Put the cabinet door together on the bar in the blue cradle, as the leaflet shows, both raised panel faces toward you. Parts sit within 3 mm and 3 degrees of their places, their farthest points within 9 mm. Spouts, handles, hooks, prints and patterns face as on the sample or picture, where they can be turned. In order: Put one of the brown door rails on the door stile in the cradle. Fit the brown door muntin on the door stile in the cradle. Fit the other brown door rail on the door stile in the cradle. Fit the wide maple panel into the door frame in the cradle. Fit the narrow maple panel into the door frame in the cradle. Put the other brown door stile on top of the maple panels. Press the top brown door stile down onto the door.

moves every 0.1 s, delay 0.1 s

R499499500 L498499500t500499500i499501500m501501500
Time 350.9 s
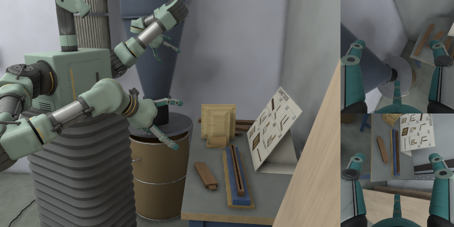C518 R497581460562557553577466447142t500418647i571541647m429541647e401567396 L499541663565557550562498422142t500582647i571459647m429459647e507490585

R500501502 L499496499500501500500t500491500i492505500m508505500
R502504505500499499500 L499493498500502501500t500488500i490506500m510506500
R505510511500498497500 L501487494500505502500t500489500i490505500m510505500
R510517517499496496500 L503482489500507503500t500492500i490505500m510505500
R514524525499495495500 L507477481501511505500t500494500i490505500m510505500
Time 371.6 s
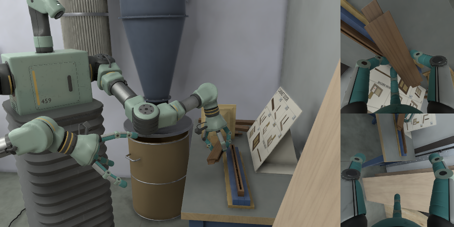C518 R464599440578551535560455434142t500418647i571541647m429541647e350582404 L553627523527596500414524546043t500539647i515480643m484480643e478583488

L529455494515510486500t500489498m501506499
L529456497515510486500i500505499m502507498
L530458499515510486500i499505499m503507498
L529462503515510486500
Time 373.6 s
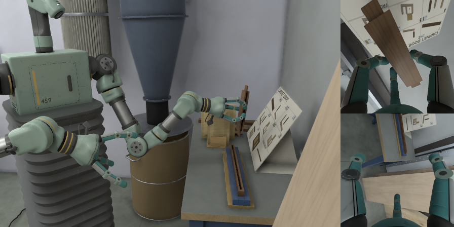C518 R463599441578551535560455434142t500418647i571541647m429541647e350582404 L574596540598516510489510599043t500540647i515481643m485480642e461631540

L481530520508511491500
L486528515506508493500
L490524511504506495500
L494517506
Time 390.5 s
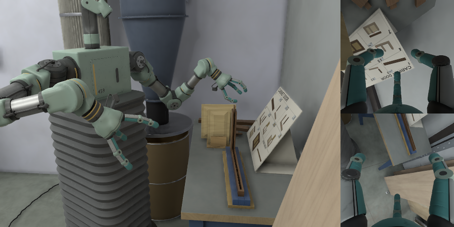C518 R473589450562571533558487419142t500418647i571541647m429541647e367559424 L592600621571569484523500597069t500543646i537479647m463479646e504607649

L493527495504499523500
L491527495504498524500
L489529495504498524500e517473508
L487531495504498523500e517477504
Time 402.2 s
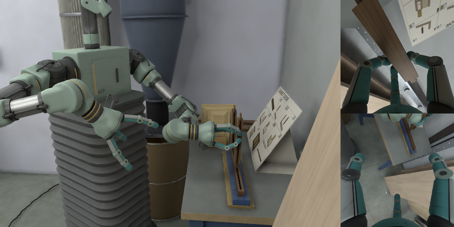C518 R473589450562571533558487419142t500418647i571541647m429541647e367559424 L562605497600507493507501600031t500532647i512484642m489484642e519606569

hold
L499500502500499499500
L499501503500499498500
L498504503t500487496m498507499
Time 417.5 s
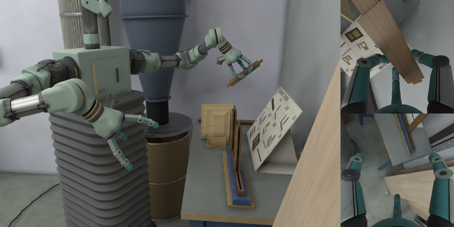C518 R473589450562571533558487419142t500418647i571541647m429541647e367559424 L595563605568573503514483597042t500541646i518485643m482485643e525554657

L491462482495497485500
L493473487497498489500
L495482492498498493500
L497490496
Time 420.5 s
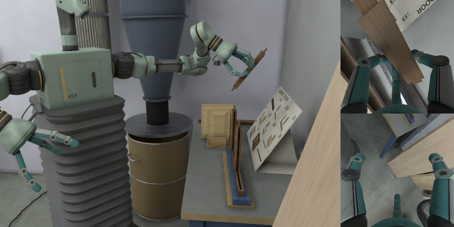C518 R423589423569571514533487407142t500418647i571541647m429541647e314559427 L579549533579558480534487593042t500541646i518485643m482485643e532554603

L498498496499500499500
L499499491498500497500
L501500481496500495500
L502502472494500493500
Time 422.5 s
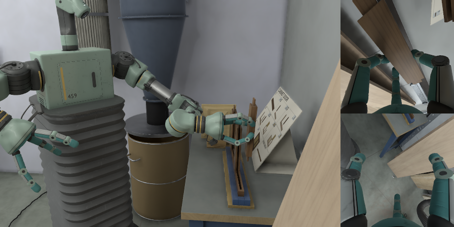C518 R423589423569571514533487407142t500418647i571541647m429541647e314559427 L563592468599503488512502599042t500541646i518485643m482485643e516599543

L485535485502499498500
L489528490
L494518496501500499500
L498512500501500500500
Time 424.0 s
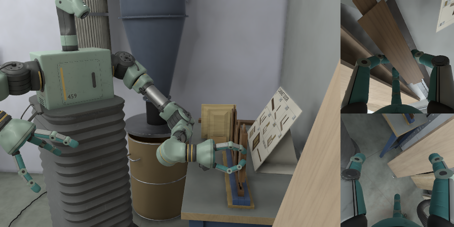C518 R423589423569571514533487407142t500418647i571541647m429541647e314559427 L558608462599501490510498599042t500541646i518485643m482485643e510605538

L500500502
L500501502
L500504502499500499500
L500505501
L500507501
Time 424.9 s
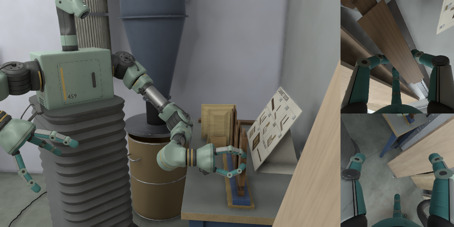C518 R423589423569571514533487407142t500418647i571541647m429541647e314559427 L558611462599499490510499599042t500541646i517485643m482485643e509606538

L500509501t500462483i499526493m500525493
hold
hold
hold
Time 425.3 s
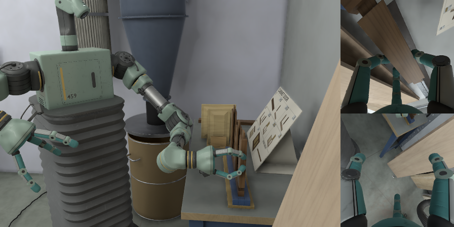C518 R423589423569571514533487407142t500418647i571541647m429541647e314559427 L558613462599499490510499599042t500542646i516485643m481486644e508606538

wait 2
L500504502
L500506502
L500510502
L500512501
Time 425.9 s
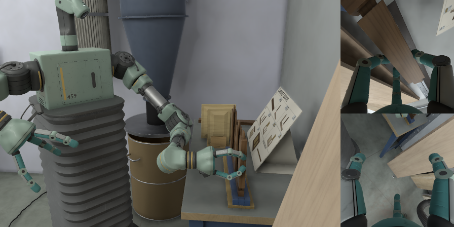C518 R423589423569571514533487407142t500418647i571541647m429541647e314559427 L558614462599499490510499599042t500542646i516485643m481486644e508607538

L500512501e498500498
L500510501e499499498
hold
hold
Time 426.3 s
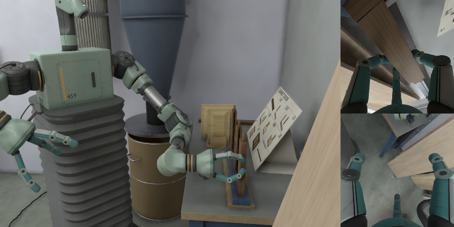C518 R423589423569571514533487407142t500418647i571541647m429541647e314559427 L558616462599499490510499599042t500542646i516485643m481486644e508607538

hold
L500506502i501525493m502524492
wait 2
L500506501
L499506500
L499506499
L499506498
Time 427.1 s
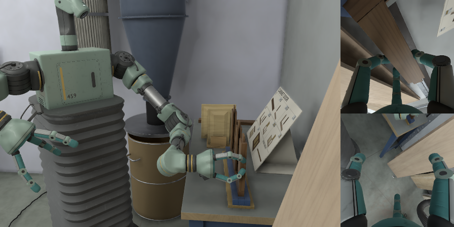C518 R423589423569571514533487407142t500418647i571541647m429541647e315559427 L558616462599498490510498599042t500542646i516485643m481486644e508606537

hold
hold
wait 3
R500498501500501501500t500508500i493496500m507496500 Lt500479494i498510497m504508497
R499496501501503501500t500512500i490494500m510494500 L499505500t500499500i499500500m501500500
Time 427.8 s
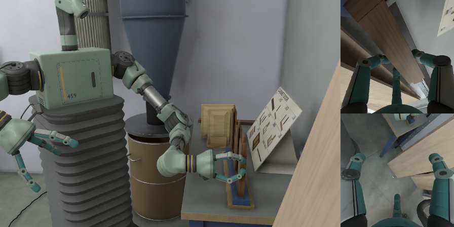C518 R423589423569571514533487407142t500418647i570541647m429541647e315559427 L558616462600498490510498600042t500542646i516486643m481486644e507606537

R499492501501506502500t500511500i490494500m510494500 L499504501499501501500t500501500i501499500m499499500
R499489501502509503500t500508499i491495499m509495499 L499502501499502500500t500502500i503499500m497499500
R499484501502512505500t500506500i491495500m509495500 L499498502t500502500i505499501m496499500
R498482502503514506500t500505500i491495500m509495500 L499496503t500506500i514495502m488494501
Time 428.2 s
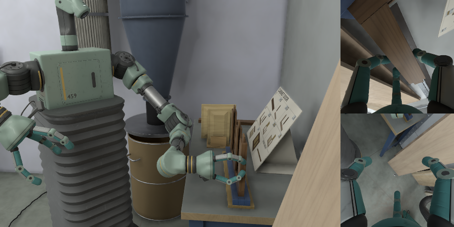C518 R422586422567573509524490403114t500433647i556532647m444532647e315557427 L558617461599499489511498599049t500547646i518484643m478485644e508607537

R498479502503516507500t500506500i490494500m510494500 Lt500511500i521491503m482491502
R499480502504516507500t500507500i490494500m510494500 L500497503500500499500i520492502m483492502
R501481502503514506500t500508500i490494500m510494500 L499498502t500502501
R501485502503512505500t500508500i490494500m510494500 L497498501t500496501i507498501m494498501
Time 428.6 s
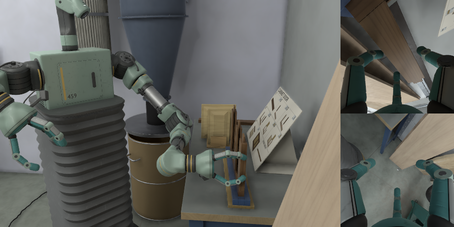C518 R422580422563578501508496400094t500440647i546526647m454526647e317555425 L557616462599498488512499599081t500556646i537476646m462477646e508607538

R501489502502509504500t500508500i490494500m510494500 L491498501t500493501
R500493502t500508500i496498500m504498500 L484497502500501501500t500495500
R500495502500502501500t500508500i496498500m505498500 L478492502500502501500i501500500m499500500
Rt500511500 L476485502501504501500
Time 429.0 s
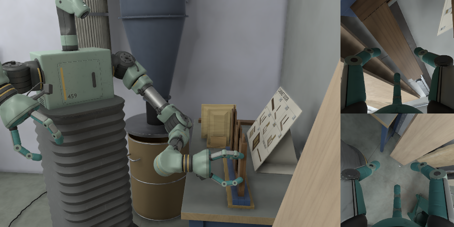C518 R422577422559581497498498400072t500452647i536521647m464521647e321552423 L553616462599499487513498599082t500550647i542475647m458475647e507608539

R500498502500501500500t500503500i493496499m507496499 L478474500502507502500
Rt500513497i480488494m519488494 L482465499504510504500e515489510
Rt500503499i497498499m502498499 L489455497506513506500e524479510
Rt500502500i505503501m494503501 L495451496508515508500e529471510
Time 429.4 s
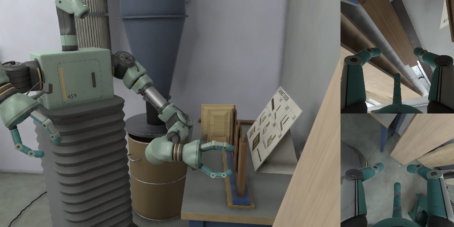C518 R422577422559581497497498400047t500462645i525514644m476514644e321552423 L546607462598502479521496598082t500549647i542475647m458475647e508608541

Rm490506503 L501451495511516509500
L505453494512516509500
L510457494514515509500
L514459496515514509500
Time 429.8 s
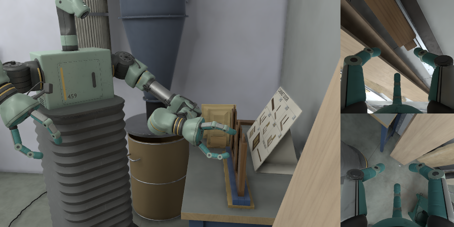C518 R422577422559581497497498400061t500461646i533519646m467519647e321552423 L546591459591516461541486590082t500549647i542475647m458475647e519597544

L518460498516514509500e526453508
L521460500516514509500
L525459501517513509500
L528460502517513508500
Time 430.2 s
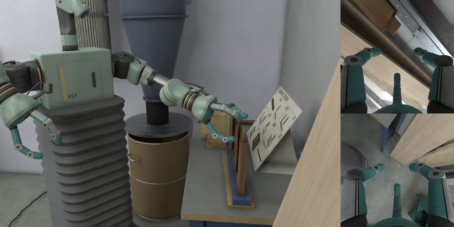C518 R422577422559581497497498400062t500461646i533519646m467519647e321552423 L552577457581534452557473577082t500549647i542475647m458475647e528582547

L531460500518513508500
L534463499518513507500
L534467495518512507500
L533472492517511507500
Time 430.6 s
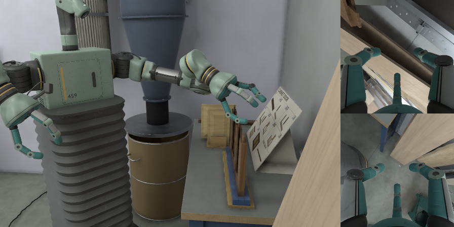C518 R422577422559581497497498400062t500461646i533519646m467519647e321552423 L565563456568554450572462558082t500549647i542475647m458475647e534561548

L528479490515510506500
L524484491513508505500
L516490493509505503500
L511493495506503502500
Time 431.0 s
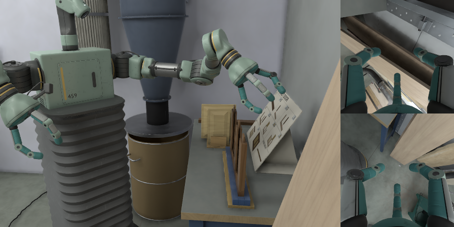C518 R422577422559581497497498400062t500461646i533519646m467519647e321552423 L574557452559566454580458543082t500549647i542475647m458475647e533551541

hold
L502498500
hold
hold
hold
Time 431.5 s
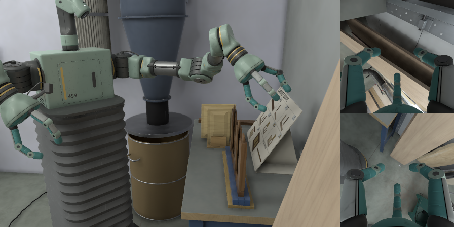C518 R422577422559581497497498400062t500461646i533519646m467519647e321552423 L576557451558568455581458541082t500549647i542475647m458475647e532550539

hold
hold
L499499501
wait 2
B501501503
B502505510
B505511522
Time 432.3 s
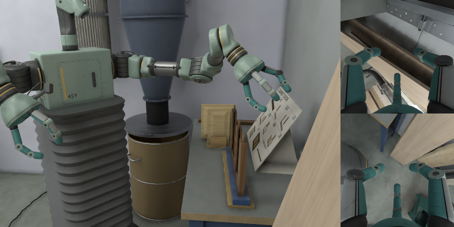C518 R423577422559581497497498400062t500461646i533519646m467519647e321552423 L576557451558568455581458541082t500549647i542475647m458475647e532550539

L501500503500500500500 B508517534
L504501504 B510522546
B512528556
B513533565
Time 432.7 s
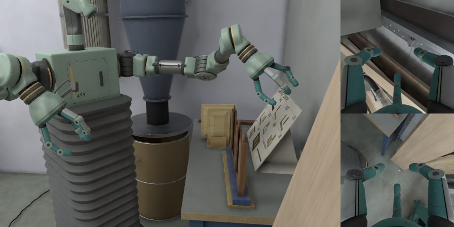C518 R447577429559581505510498400062t500461646i533519646m467519647e347552417 L596557477564568463575458551082t500549647i542475647m458475647e542550559

B515536572
B516538578
B516540582
B516542584
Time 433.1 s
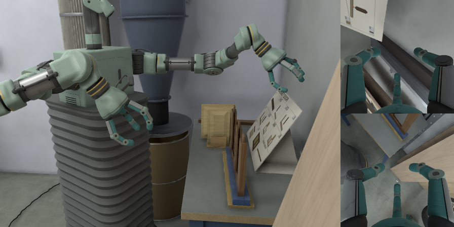C518 R487577447557581517531498405062t500461646i533519646m467519647e391552414 L622557525570568477562458566082t500549647i542475647m458475647e551550594

B517542584
B517541582
B516539579
B514536573
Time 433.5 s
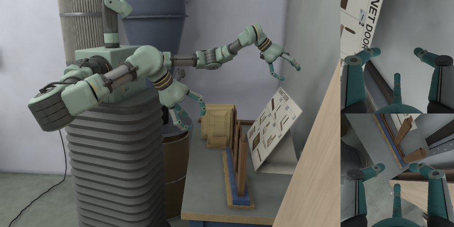C518 R521577472552581528550498413062t500461646i533519646m467519647e428552419 L637557577573568492548458577082t500549647i542475647m458475647e554550625

B513533566
B512529557
B510524548
B508517537
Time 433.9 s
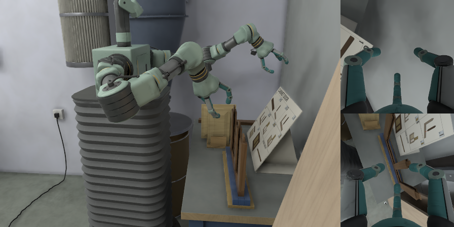C518 R545577500546581537564498423062t500461646i533519646m467519647e465552431 L641557624573568505533458584082t500549647i542475647m458475647e550550658

B506512525
L497497496 B503506513
hold
hold
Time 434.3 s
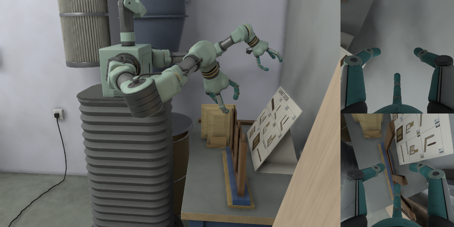C518 R553577511544581540569498428062t500461646i533519646m467519647e480552438 L640557640573568510528458586082t500549647i542475647m458475647e546550671

hold
hold
hold
hold
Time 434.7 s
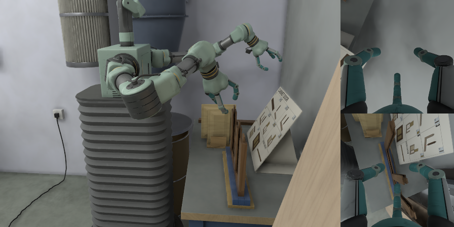C518 R552577510544581540569498428062t500461646i533519646m467519647e480552438 L640557639573568510528458586082t500549647i542475647m458475647e546550670

hold
hold
hold
R498498504501501501500
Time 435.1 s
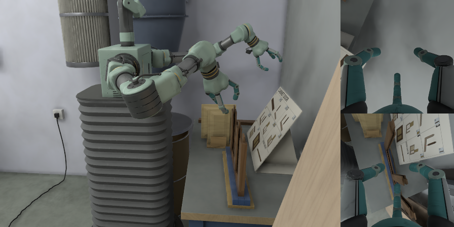C518 R552577510544581540569498428062t500461646i533519646m467519647e480552438 L640557639573568510528458586082t500549647i542475647m458475647e546550670

R498496510502502502500
R497493519504504505500
R497490528505505507500
R496488539507508510500
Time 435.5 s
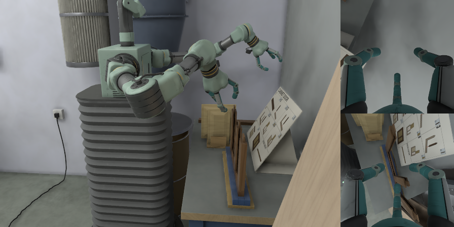C518 R552576514542581541567503425062t500461646i533519646m467519647e483552439 L640557639573568510528458586082t500549647i542475647m458475647e546550670

R496486549508509513500
R496485556507511515500
R497486560506512516500
R497488562503513517500
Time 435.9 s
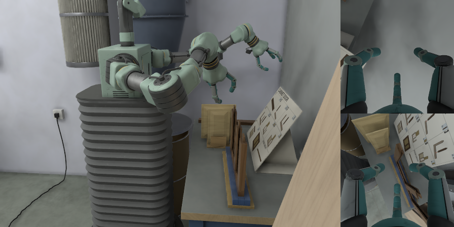C518 R551571534533583544554522418062t500461646i533519646m467519647e503550450 L640557639573568510528458586082t500549647i542475647m458475647e546550670

R498491563501514517500
R499496563497514516500
R500501563495515514500
R501508562492515512500
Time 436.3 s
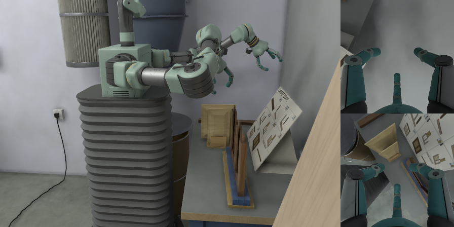C518 R552569553523589540536530412062t500461646i533519646m467519647e519545465 L640557639573568510528458586082t500549647i542475647m458475647e546550670

R502513561491516510500
R502519559489516507500
R502523557488516505500
R502528554487516502500e518495576
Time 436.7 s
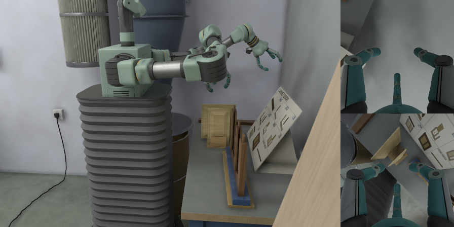C518 R554576577518596522511521403062t500461646i533519646m467519647e536538497 L640557639573568510528458586082t500549647i542475647m458475647e546550670

R502531551487516500500e512500574
R501533544488514499500e507505568
R501532536490512498500e503508557
R501528526493509498500e501511542
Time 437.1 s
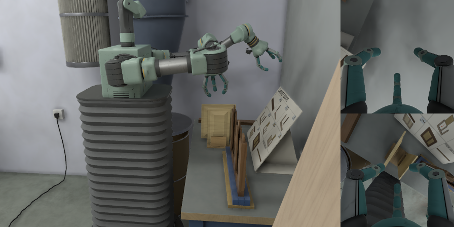C518 R556588594519598504493505400062t500461646i533519646m467519647e541538522 L640557640573568510528458586082t500549647i542475647m458475647e546550670

R501524517495506498500
R501517508
R501511503499501499500
hold
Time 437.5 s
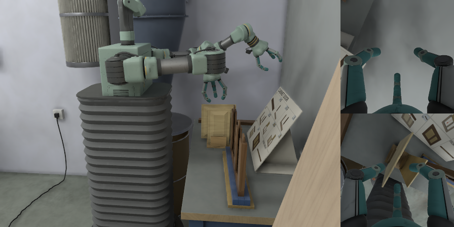C518 R557595598521598498488500401062t500461646i533519646m467519647e541541529 L640557639573568510528458586082t500549647i542475647m458475647e546549670

hold
hold
R498499499
hold
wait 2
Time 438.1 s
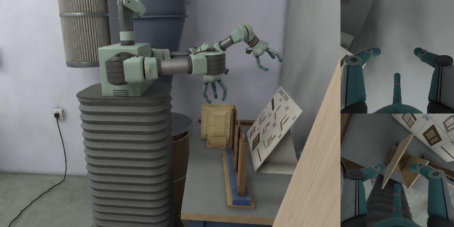C518 R557596599521598498488501401062t500461646i533519646m467519647e541542530 L640557639573568510528458586082t500549647i542475647m458475647e546550671

hold
hold
R499498498
hold
hold
R498498498
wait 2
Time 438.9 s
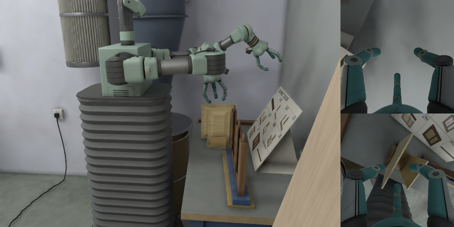C518 R557596598521598498488501401062t500461646i533519646m467519647e541541529 L640557639573568510528458586082t500549647i542475647m458475647e546550671

R499499499
R499501500t500501500i498499500m503498499
R500504500t500507499i491495498m510494497
R501510501t500502500i497498499m504498499
R503517501501501500500t500508498i490494497m509495497
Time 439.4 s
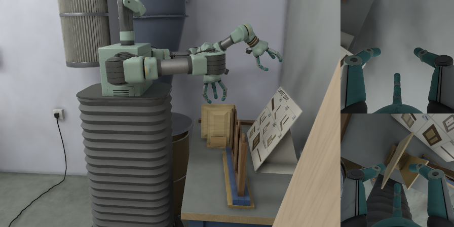C518 R557596598521598498488501401056t500462646i531518646m470517646e541542529 L640557639573568510528458586082t500549647i542475647m458475647e546550671

R504523502t500498501i504502501m495503502
R505525503
R505524503
R504522504500500500500
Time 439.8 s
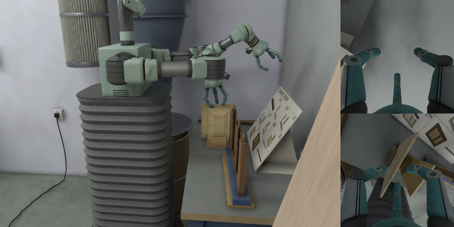C518 R559604599521598498487501401053t500464646i529517646m471517646e541547530 L640557639573568510528458586082t500549647i542475647m458475647e546550671

R503518504
R502512503
R501507501
hold
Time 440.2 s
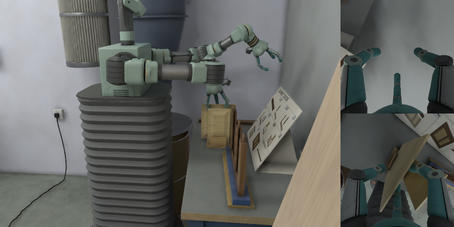C518 R561611601521598498487501401058t500463647i532518646m468518647e541552532 L640557639573568510528458586082t500549647i542475647m458475647e546550671

hold
hold
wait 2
Rt500506502i494497500m506497499
Rt500508501
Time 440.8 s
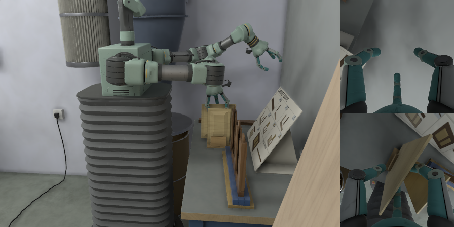C518 R561612601521598498487501401058t500463647i532518646m468518647e541553532 L640557639573568510528458586082t500549647i542475647m458475647e546550671

Rt500509501m505497500
Rt500511499
Rt500511498
Rt500512498
